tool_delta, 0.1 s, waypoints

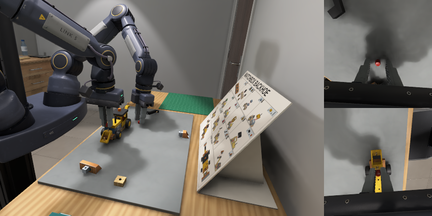R -167 287 597, 2 99 10, -98 0 21, 10. L -73 340 764, -9 99 -6, 58 0 -81, 32. Base. Camera 369, 2 35 94, 100 -7 0

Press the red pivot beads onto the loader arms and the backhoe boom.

R500500500500500500490 L500499504500500499500 B500499500
